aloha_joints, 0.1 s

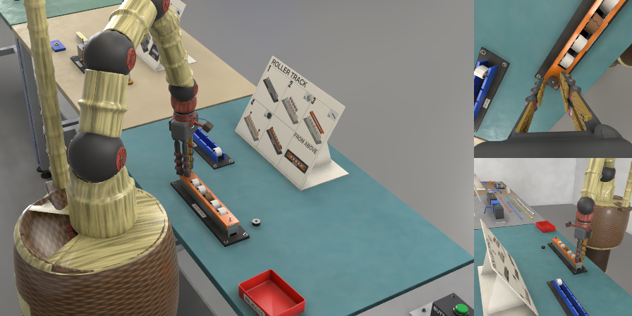R joints -49 28 38 86 0 27 -83, 395 422 80, 0 0 -100, -74 -68 0, 33. Torso joints 382. Camera -253 -1412 1372, 34 77 -55, 91 -41 0
[-0.857, 0.496, 0.669, 1.509, 0.001, 0.465, -1.457, 0.25, 0.382]

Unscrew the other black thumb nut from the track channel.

[-0.855, 0.495, 0.669, 1.509, 0.004, 0.466, -0.974, 0.25, 0.382]
